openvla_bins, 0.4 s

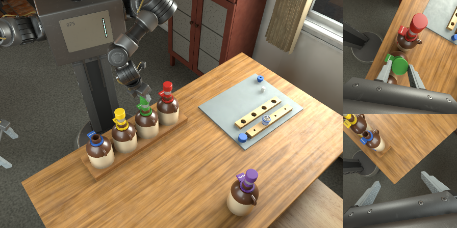R -544 121 1007, 25 60 76, 16 75 -64, 110. L -121 -77 1317, 22 39 89, 79 47 -40, 43. Base. Camera 1234, 0 -65 -76

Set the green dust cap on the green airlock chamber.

128 128 128 128 128 128 255 128 129 129 133 130 126 76 128 128 128
